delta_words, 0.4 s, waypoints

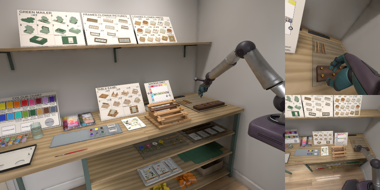R 505 413 1360, -9 99 13, 15 -12 98, 24, tips 15 27 124, 24 66 125, 6 66 125, -10 40 66, -21 39 59. Base. Camera 580, -1 27 96, 100 4 0

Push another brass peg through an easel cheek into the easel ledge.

R right 137 down 14 away 84 tipnear 5 ccw 8 tipright 4 open 1t500500500i500500500m500500500r500500500l500500500 B500500500
